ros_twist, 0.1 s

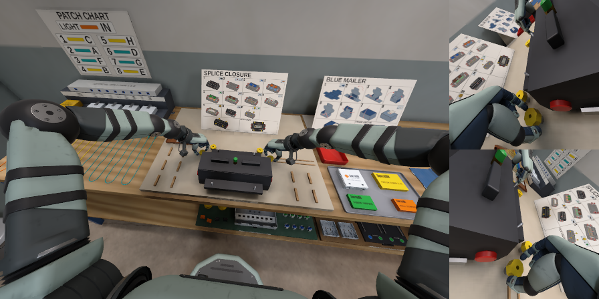R 566 -154 59, 0 0 -100, 65 76 0, 21, tips 12 16 104, 12 62 105, 6 37 62, -9 34 55. L 568 159 57, 1 0 -100, -64 77 0, 20, tips 12 -17 104, 13 -62 105, 5 -36 62, -8 -34 55. Base. Head 6 49. Camera 134 8 585, 65 7 -75, 10 -99 0

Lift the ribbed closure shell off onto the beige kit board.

right_twist: {linear: {x: -0.009, y: 0.013, z: 0.141}, angular: {x: 0.25, y: 0.13, z: -0.48}}
right_gripper: {position: 0.020}
right_thumb: {thumb_x: 0.000, thumb_y: 0.000, thumb_z: 0.000}
right_index: {index_x: 0.000, index_y: 0.000, index_z: 0.000}
right_middle: {middle_x: 0.000, middle_y: 0.000, middle_z: 0.000}
right_ring: {ring_x: 0.000, ring_y: 0.000, ring_z: 0.000}
left_twist: {linear: {x: -0.016, y: -0.015, z: 0.153}, angular: {x: -0.28, y: 0.16, z: 0.49}}
left_gripper: {position: 0.020}
left_thumb: {thumb_x: 0.000, thumb_y: 0.000, thumb_z: 0.000}
left_index: {index_x: 0.000, index_y: 0.000, index_z: 0.000}
left_middle: {middle_x: 0.000, middle_y: 0.000, middle_z: 0.000}
left_ring: {ring_x: 0.000, ring_y: 0.000, ring_z: 0.000}
cmd_vel: {linear: {x: 0.000, y: 0.000}, angular: {z: 0.00}}
head: {pan: 0.00, tilt: 0.00}
